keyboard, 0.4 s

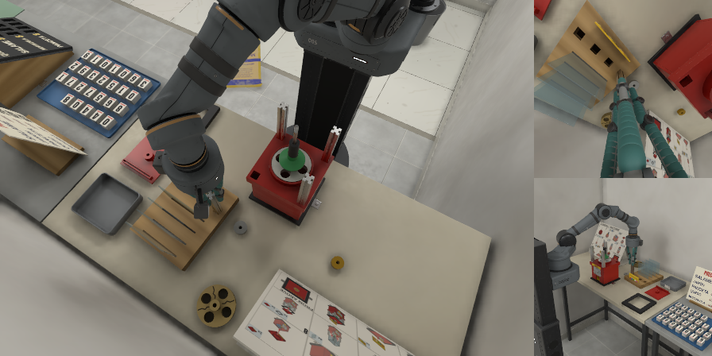R -134 627 237, 0 100 1, 58 0 82, 20. Base. Camera 754, -1 91 41, 100 1 0

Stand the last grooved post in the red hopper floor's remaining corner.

> a1 r5 x20
